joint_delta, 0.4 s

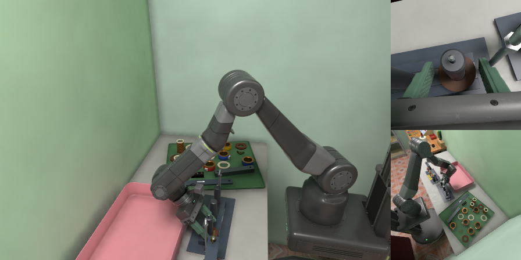R joints -22 54 79 18 84 21, 436 159 62, -65 8 -76, 13 99 -1, 64. Torso joints 431. Base. Camera 313 817 795, 21 -86 -48, -97 -22 -3

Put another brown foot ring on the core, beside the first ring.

R501408485497602531500
